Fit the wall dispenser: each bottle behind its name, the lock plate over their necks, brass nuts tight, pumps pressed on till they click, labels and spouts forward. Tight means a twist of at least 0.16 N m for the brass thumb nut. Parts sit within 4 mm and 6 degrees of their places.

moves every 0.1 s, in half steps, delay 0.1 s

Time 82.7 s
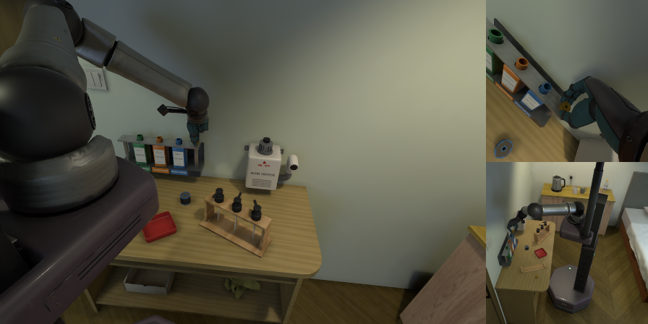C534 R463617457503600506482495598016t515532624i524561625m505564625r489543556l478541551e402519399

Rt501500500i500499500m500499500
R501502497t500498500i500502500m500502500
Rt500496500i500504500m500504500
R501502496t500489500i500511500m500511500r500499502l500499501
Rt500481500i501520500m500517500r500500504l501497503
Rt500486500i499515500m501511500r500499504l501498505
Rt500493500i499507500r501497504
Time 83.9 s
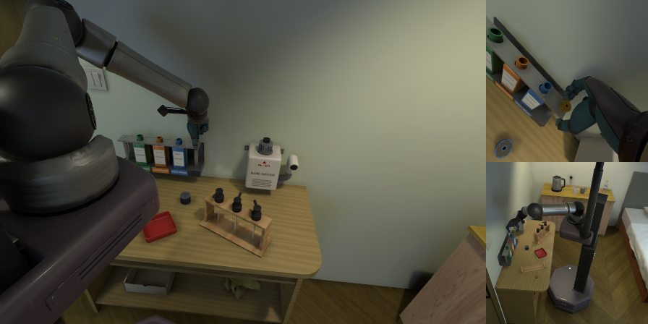C534 R463617456503600506482495598052t515513624i524580625m506580625r490540566l479539558e402519399

R501496497l500500502
R503498495503498501500
R504502492509496503500l500500501
R505506490519494507500e511520509
R508508485528494508500e519528513
R509510482533494511500e526534517
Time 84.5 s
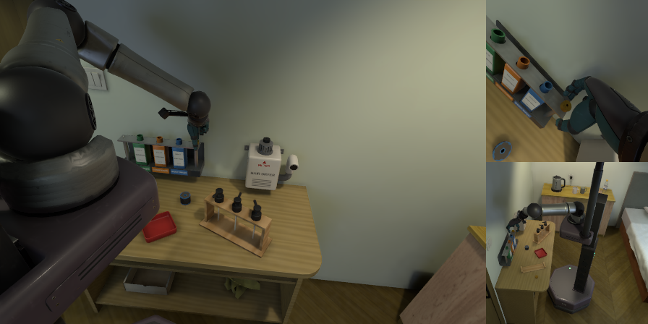C534 R464618456500599513480487597052t515513624i524580625m506580625r490540566l478539559e404521400

R511510482535492512500e531536520
R509510482533492511500e538536520
R510510484528492510500e539534519
R515506487521494508500e536530516
R526504490514498506500e538522515
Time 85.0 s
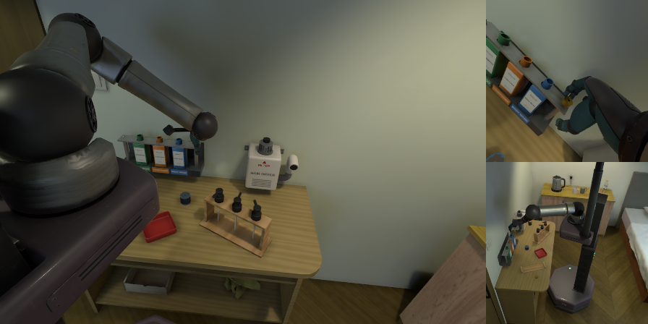C534 R466620453492594534476465591052t515513624i524580625m506580625r490540566l478539559e410528404

R534502489e538518513
R538502486503500501500e531512511
R535500479i499497500
R527498471
R514498464i499493500
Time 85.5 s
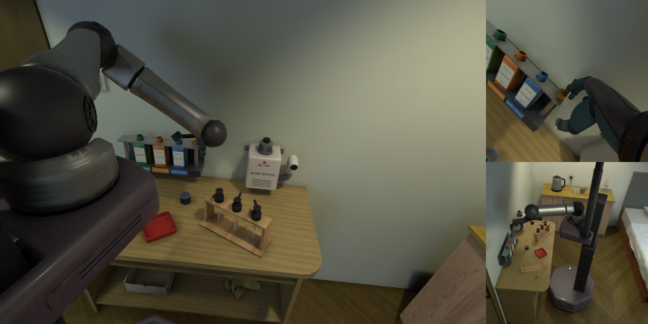C534 R471620452491593536477462590055t515513624i523586625m506580625r490540566l478539559e416530406

R499498463i500492500
R481500466i501492500
R468500472
R461500481i502498500
R458498486i502501500e465494488
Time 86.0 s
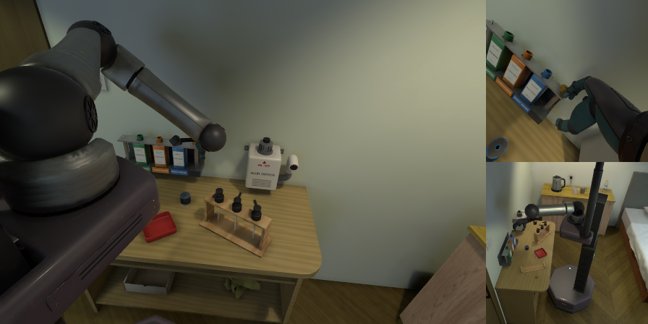C534 R469620446491593536477462590050t515513624i523576625m506580625r490540566l478539559e414529405

R460498493i501503500
R458500500i500504500m501502501
R462502512
R470502526m502508502
R485504534m502511502
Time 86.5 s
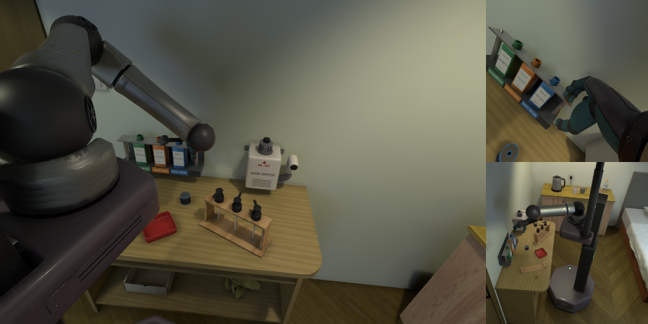C534 R461620446491593537477462590048t515513624i524580625m507572623r490540566l478539559e409527403

R502502539m501514503
R521502533m500513502
R535498525m499509501
R540498515e526510511
R542498508m499499500e526512511
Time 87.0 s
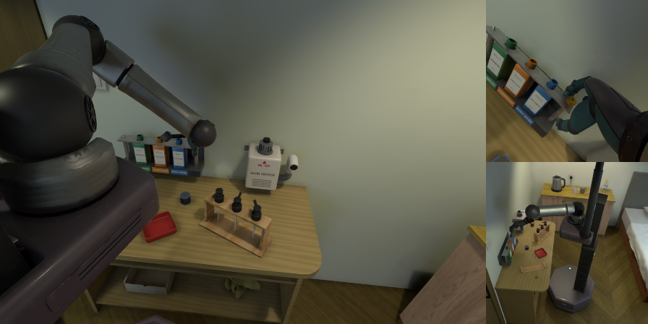C534 R464620452491593536477463590056t515513624i524580625m507587626r490540566l478539559e412528405

R540498502m499494499e528514510
R542498493e530516510
R538498482m500495500
R529498472i498493500m500498500
R512498465i499492500
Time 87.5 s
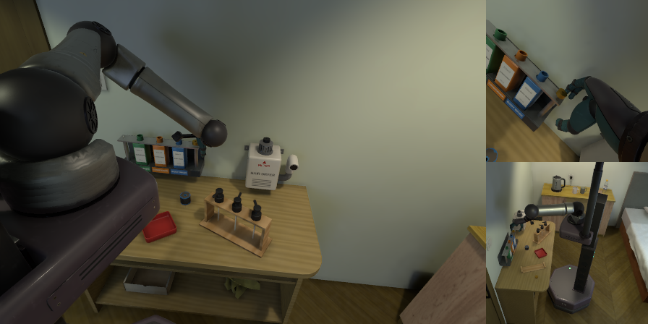C534 R472620451491593536477463590055t515513624i523586625m507581625r490540566l478539559e416530406

R497498463i499491500
R481498466i500493499
R469500474
R461500481i502499500
R460500485i501502500
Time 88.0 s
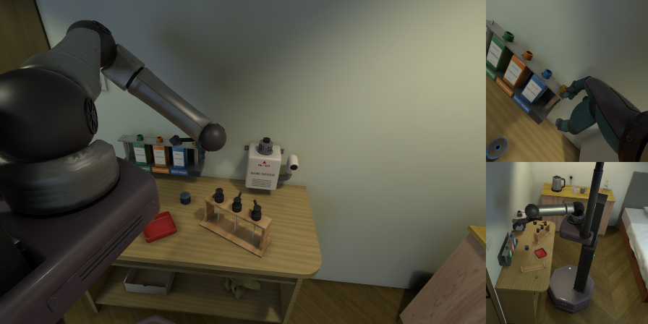C534 R468620446491593536477463590050t515513624i523576625m506580625r490540566l478539559e414529405

R460498492i501504500
R458500500i500504500e467496487
R462500512
R470502526m502507502
R485502534m501510503
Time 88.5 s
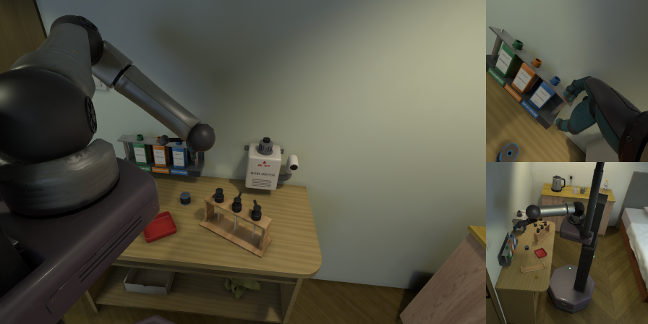C534 R461620446491593536477462590048t515513624i524580625m507572623r490540566l478539559e408527403

R503502537m501512503
R521500533m500511502
R537498524m499508501
R540498515m498503500
R542498508m498499500
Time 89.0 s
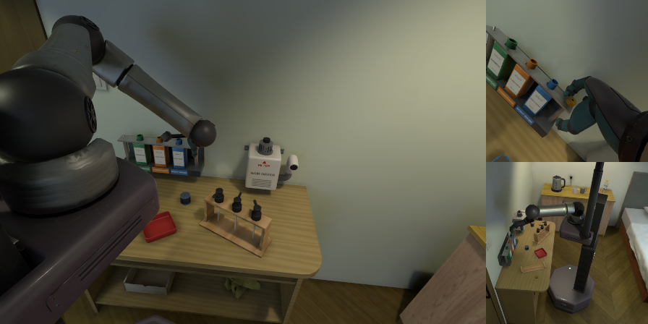C534 R464620452491593536477463590055t515513624i524580625m507587626r490540566l478539559e412528404

R541498504m499496499e528516510
R542498495m500495499
R536498489i499496500m500495499
Ri499494501
Ri499493500
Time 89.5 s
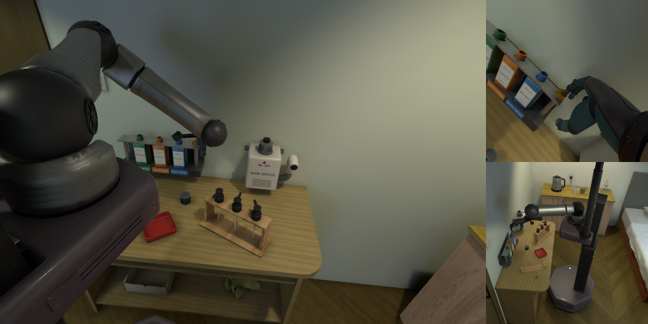C534 R471620452491593536477463590054t515513624i524584625m506581625r490540566l478539559e416530406

Ri499493500
hold
Ri500494500
hold
hold
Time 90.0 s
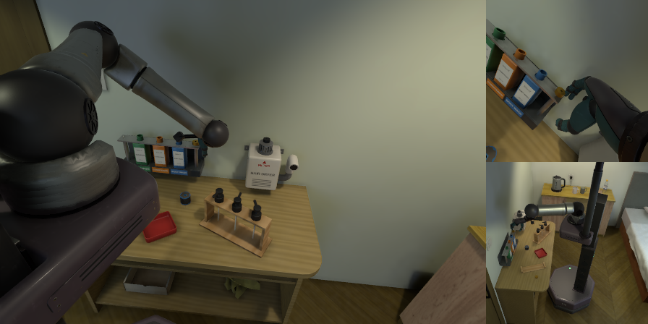C534 R472620452491593536477463590052t515513624i523580626m506580625r490540566l478539559e417530406

Ri501496499
hold
hold
Ri501497500
hold
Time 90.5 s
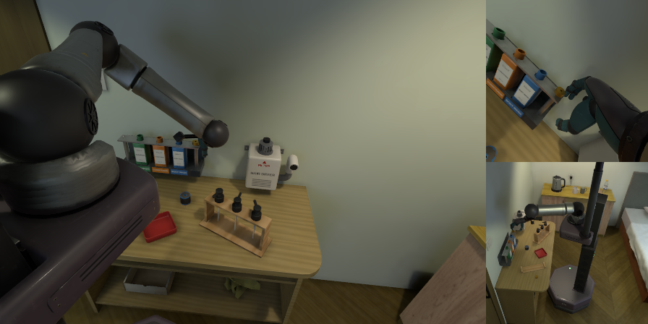C534 R472620452491593536477463590052t515513624i523579625m506580625r490540566l478539559e417530406

R503498489i501498500
R506498477
R501498470i501498500
R491500465
R480498469i502498500
R467498475i502500500
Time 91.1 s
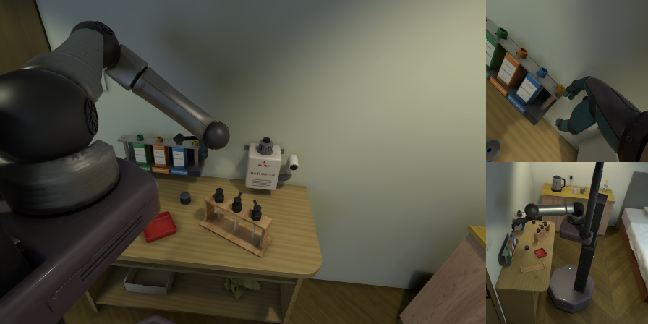C534 R472620447491593536477463590050t515513624i523577625m506580625r490540566l478539559e417530406

R459498481
R456500486i501503500
R458500494i500504500e465494488
R459500502i499502500e467498487
R463500516m501505501
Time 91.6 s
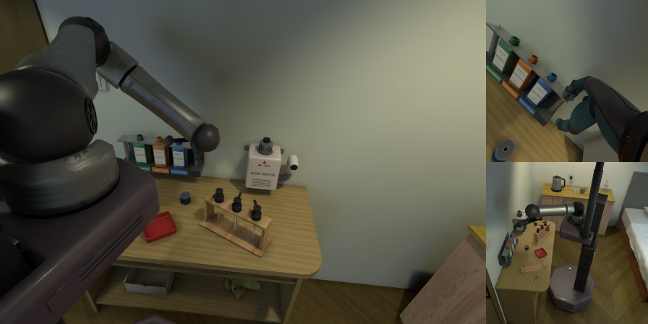C534 R465620444491593536477462590049t515513624i525579625m505576624r490540566l478539559e410528404

R473502527m502507502
R488502535m501510502
R507500537m501511503
R522498531m500509502
R537496524m499506501
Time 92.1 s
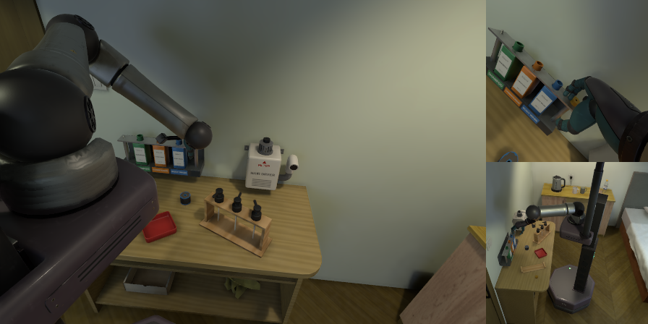C534 R461620451490593536476463590054t515513624i524580625m508584626r490540566l478539559e409527404

R542498514m498502500
R543498510m498499499
R543498503m499496499
R544498493m500495499e528514510
R538498480i498497500
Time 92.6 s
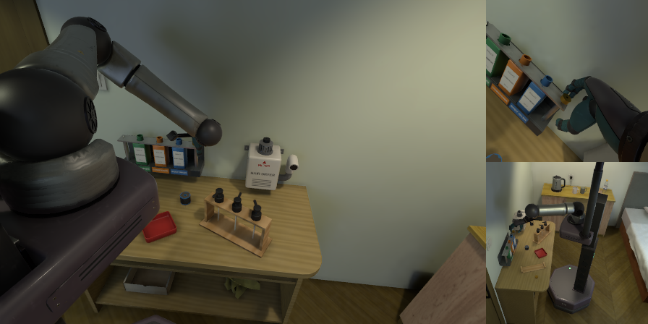C534 R468620453490593536476463590056t515513624i525584625m506584625r490540566l478539559e416529406

R526498469i498495500
R512498463i499493500
R498498461i500493500
R482498464i500494500
R468498470
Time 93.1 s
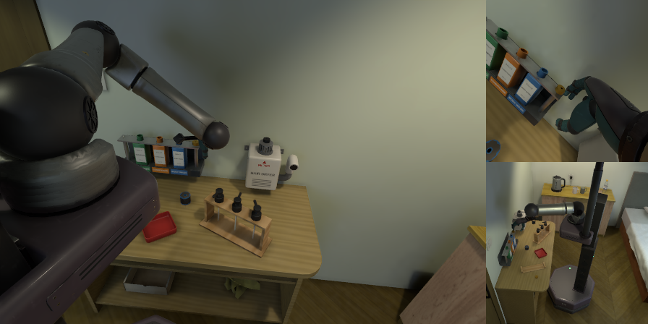C534 R472620448491593536477463590052t515513624i522579625m506581625r490540566l478539559e417529406

R460500479
R455500484i501502500e465494488
R458500492i501503500e462496487
R457500503
R461500516
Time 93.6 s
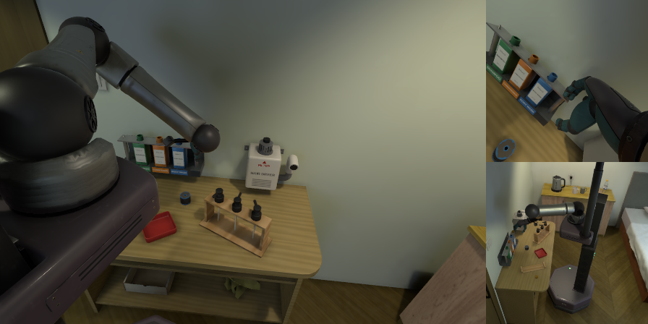C534 R465620444491593536477463590050t515513624i524579625m505577624r490540566l478539559e410528404

R470500530i500501500m502505502
R487500538m501506502
R504500541m501509502
R521502540m500513503
R536502537m500517503
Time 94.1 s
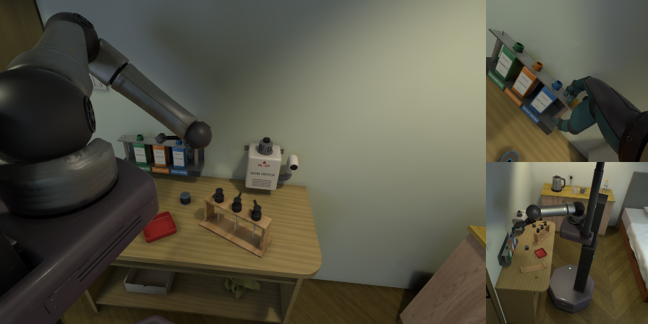C534 R460620449490593536476462590048t515513624i524580625m508571623r490540566l478539559e409527403

R541500525m500518503
Rm498521504
Rm497523504
Rm494520502
Rm496500499
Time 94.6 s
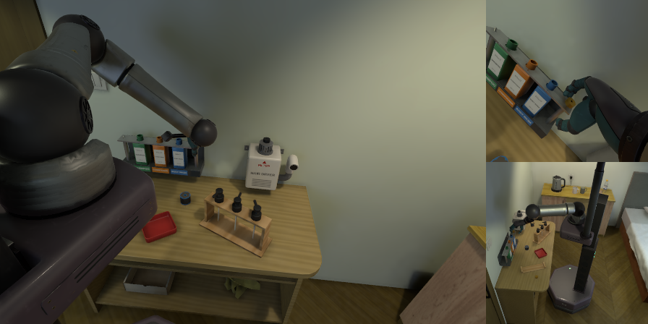C534 R465620453490593536476462590057t515513624i524580625m508591627r490540566l478539559e413527405

Rm499490499
R499496496m500488499
R501498497i500499500m501492499
R502498499498500501500t500505501i500499500m501495500
R499494503491496497500t500505500i500501500m500495500e491498497
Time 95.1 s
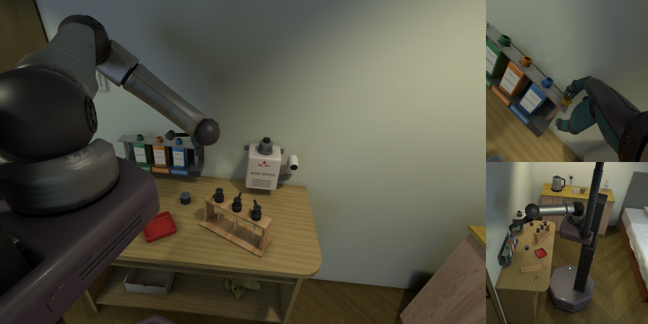C534 R465620453491593536477463590053t515513624i524581625m506581625r490540566l478539559e413527405

R497488509479490494500i500501500m500495500
R495480516465482488500t500504500i500501500m500499500
R494476521455476484500t500503500i500499500m500501500
R495478518459464483500t500503500i500499500e497490497
R498486515471456486500t500503500i500497500m500496500e512508505
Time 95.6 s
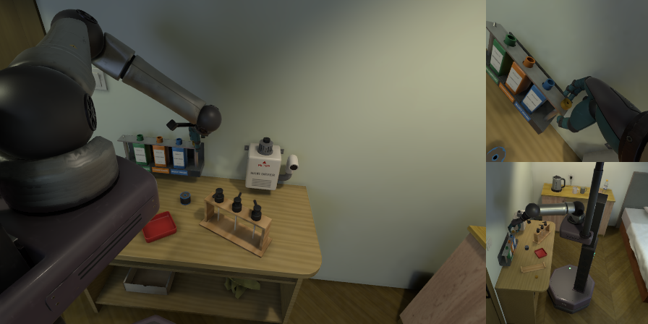C534 R464618455494598517466482592045t515520624i524581625m506578626r490540566l478539559e410524403

R501494510482454491500t501513497i499492499m500490498r500500498l501500498e522520510
R501500504492460496500t500501500i500495500m500495500r500500501l501500500
R500502500497472499500i500495500m500498500r500500501l500500501
Rt500496501i501500500r500500501
Rt501512497i500494499m500494498r500500498l500500499
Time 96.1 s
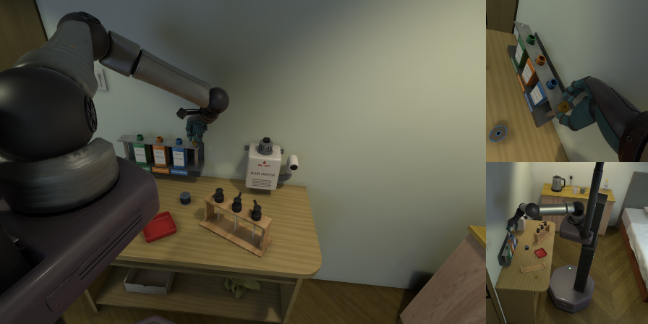C534 R464617457496600505441494581035t515523624i524574625m506572625r490540566l479539560e413527405

Rt502524493i499489498m500488496r500500497l501500497
Rt500502500i500498500m500498500r500501500l501500500
Rt499491502m500506502r500500502
Rt499488502m500507502r500500502
Rt499491501i500502501m500504501l500500501
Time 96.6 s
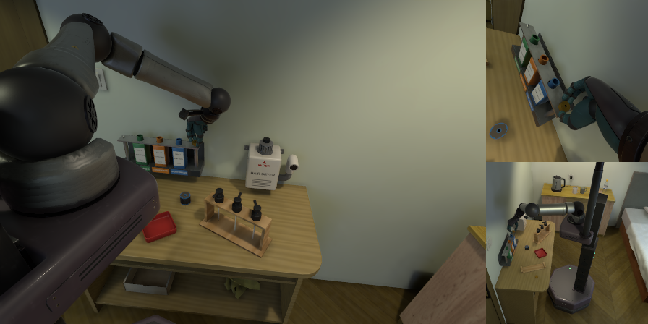C534 R464617457496600505440493580030t515525624i524570625m506570625r490540566l479539559e414527405

Rt500505500i500497500m500496500
Rt500507500i500496500
Rt500507500i500495500m500495500
Rt500505500i500496500m500495500
Rt500501500i500496500m500495500
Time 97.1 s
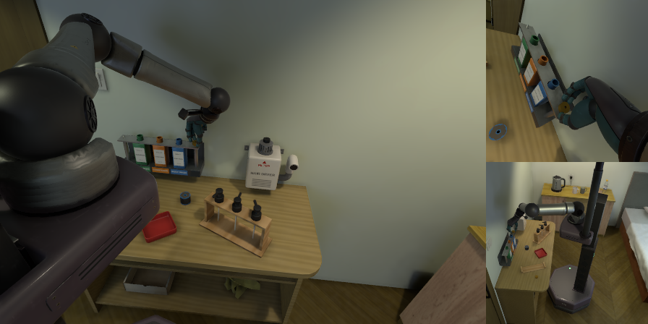C534 R464617457496600505441493580025t515527625i524567625m506566625r490540566l479539560e414527405

Ri500496500m500495500
Ri500496500m500498500
Ri500496500m500501500
hold
Rt501516496i499495498m500492497r500500498l500500499
Rt503526492i498490496m499487495r500500497l501500497
Rt502518495i499493497m500492497
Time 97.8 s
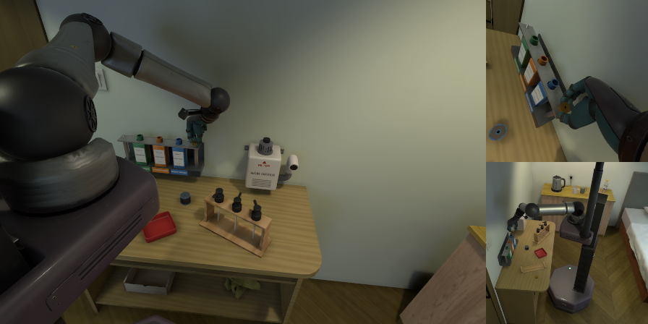C534 R464617457496600505441493580018t515529624i524561625m506562625r490540564l479539558e414527405

R501498497500504500500t502520493i498491497m500491496r500500497l501501497
R501498497500518500500t503523492i498489497m500489496r500500497l501500497
R499498498500532500500t503525491i498488496m499488495r500500497
R499498498500544500500r500500497l500500498
R502498499500548500500t504527490i498487495m499486494r500500497l500500498
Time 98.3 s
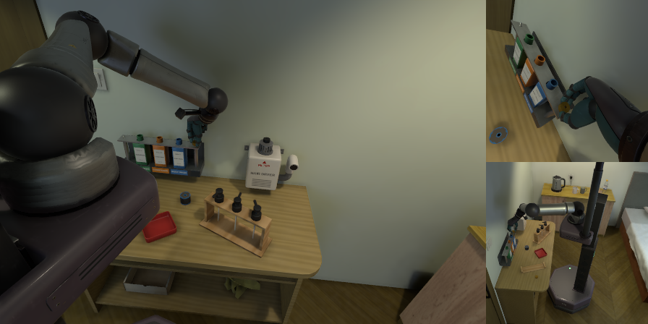C534 R464617457497600505452494587017t513529624i524560625m506562625r490540560l479539554e411525404

R502498499502550499500t506529488m499485493e459486481
R504498499502550499500t507532486i497487494m499484492r500501498l500501498
R504498499502552499500t508534485m498483491
R504496501500552500500m498482491
R506496500500552500500t511533486i497488496r499501499l500501499e462484478
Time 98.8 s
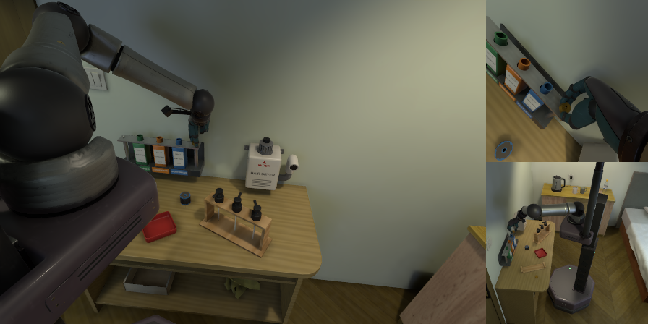C534 R463617457499600507484493598015t509530623i523558624m506563625r490541557l479540552e403521400

R508496500500552500500t513533486i498489496
R508496500501552497500
R508496500501554497500t515534485m499481491r500501499l500501500
R506496500501554497500e468482476
R506496500500554500500t517533485r500502499
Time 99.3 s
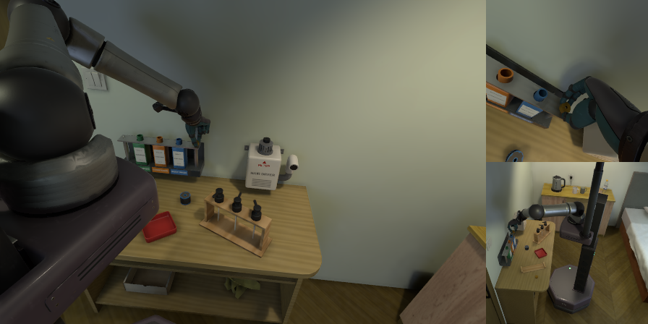C534 R463617457501600507521493597013t506532623i525557624m504562625r490542556l478542551e396518396

R508496500500552500500
R508496500500552500500e489470485
R510496499499554498500t520532485i496489495e500460487
R510496499499554498500
R510496499499554498500
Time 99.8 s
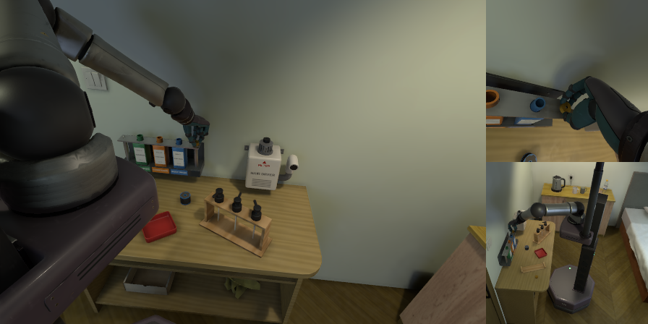C534 R463617458503600505553494585013t506532623i524556623m504562625r490543556l478542551e394511393

R511496496501550497500t522533485
R511496496501538497500
hold
Rt524534484i497490496m501481490
hold
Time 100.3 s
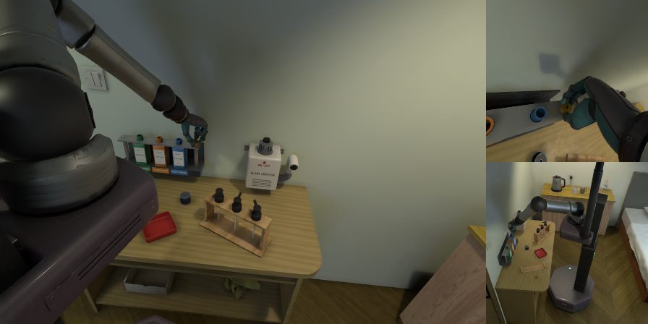C534 R463617458504600505567493574013t506532623i524556623m503562625r490543556l478542551e398504392

hold
Rt521533486
Rt512516496i498495498m502491496
Rt500499500i500501500m501500500
Rt500498500i500503500m500502500
Rt501496500i500505500m499504500
Rt505491500i501513501m500510499r500498502l500499502
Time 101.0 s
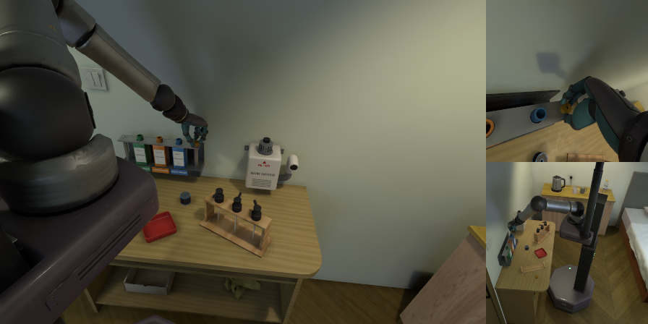C534 R463617458504600505568493573016t504529623i524556623m502564625r490543556l478542551e399504393

Rt509491501i500516502m502508500r500497504l501498503
Rt508495501i499513501m503504500r500498507l501498506
Rt505500501i499505501m503500500l500500504
Ri500500501m502499500r500500503l500500503
Rr500500502l500500502
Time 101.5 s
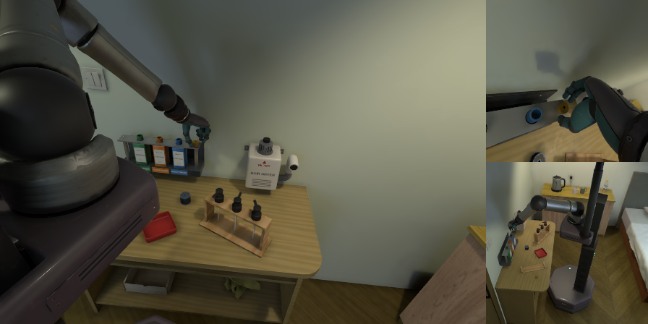C534 R465617457505600505569493572036t514521624i524573625m505572625r490541563l478540557e399504393

Rt501500500r500500502
Rt501500500r500500502
Rr500500502l501500501
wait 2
R501498497500492500500l500499501
R501498497500478500500
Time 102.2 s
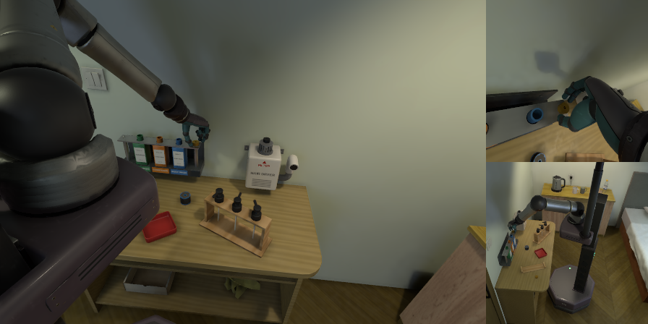C534 R464617457505600505568493573035t515522624i524572626m506571625r490541566l479539559e399504393

R501500496500458500500
R501500496500440500500
R499498498500426500500e471584509
R501496497500420500500
R501496497501418502500e519560528
